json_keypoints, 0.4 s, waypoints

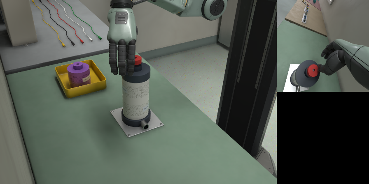R 632 -159 1067, -1 0 -100, 80 61 -1, 37, tips 22 35 147, 28 91 150, 6 91 150, -16 92 146. Camera 1242 372 1516, -64 -52 -56, -63 78 0
{"arm": {"points": [632.9, -158.6, 1187.4, 609.7, -176.2, 1067.5, 654.8, -141.8, 1067.2], "thumb": [21.7, 34.8, 146.9], "index": [27.5, 90.8, 149.7], "middle": [5.5, 90.6, 149.5], "ring": [-16.4, 91.7, 145.7]}}

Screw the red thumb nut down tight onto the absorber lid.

{"arm": {"points": [591.0, -149.2, 1185.0, 564.7, -175.0, 1065.0, 617.4, -123.7, 1065.0], "thumb": [16.9, 17.5, 148.7], "ring": [-16.4, 91.2, 145.6]}}
